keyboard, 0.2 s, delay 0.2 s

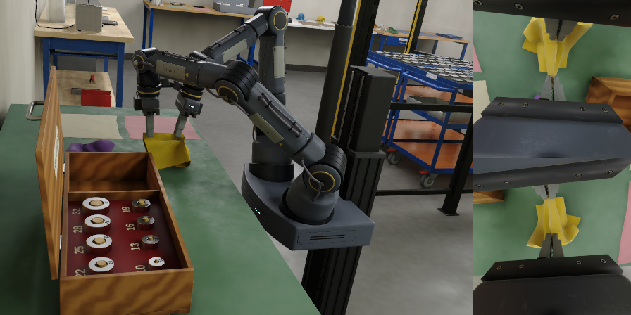R -122 510 1447, -22 97 -6, -29 0 96, 2. L -205 512 1422, 8 100 3, 29 0 -96, 2. Base. Camera 616, 5 37 93, 99 -12 0

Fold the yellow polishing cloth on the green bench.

R> d8 f15 s12 x2 L> d8 f15 s12 x2
